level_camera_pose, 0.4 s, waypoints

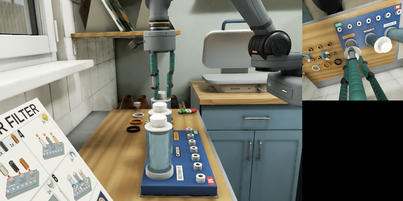R 27 174 797, 0 100 0, 40 0 -92, 38. Base. Camera 1207, -1 24 97, 100 3 0
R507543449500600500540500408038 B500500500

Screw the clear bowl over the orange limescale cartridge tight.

R507543449500600500591500459049
